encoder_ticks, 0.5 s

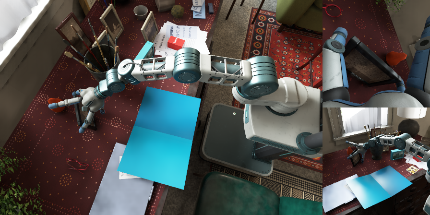R joints -13 -1 73 42 -19 12 80, 913 313 116, 64 49 -59, 60 -80 0, 160, tips 0 -93 158, 124 0 138, 0 93 157, -124 0 138. Torso joints 534. Camera 454 480 913, 12 -35 -93, -95 -31 -1
1903,2037,2878,2531,1832,2184,2953,160,0,-93,158,124,0,138,0,93,157,-124,0,138,534

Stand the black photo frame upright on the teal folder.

1903,2037,2878,2530,1832,2184,2953,151,0,-85,158,124,0,138,0,84,158,-124,0,138,534
